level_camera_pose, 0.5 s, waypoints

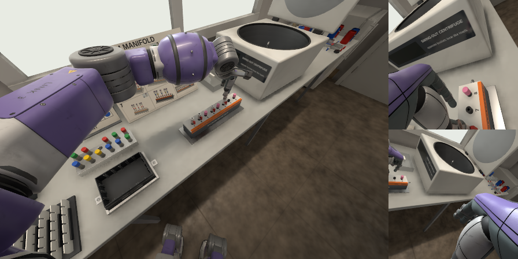R 397 130 104, 0 100 0, 21 0 98, 96, tips 15 -12 123, 21 106 124, 4 106 125, -13 107 122. L 143 369 459, 0 100 -1, -47 -1 -88, 13, tips 15 -27 125, 15 -66 125, 7 -44 74, -10 -40 66. Base. Head 12 54. Camera 1243, 0 81 58, 100 0 0
R599532276500600500521500598096t500500500i500500500m500500500r500500500 L536592365500600499453499412013t500500500i500500500m500500500r500500500 B500500500 E500500

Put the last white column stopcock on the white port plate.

L535589364500600500452500412012i499501500 E501500
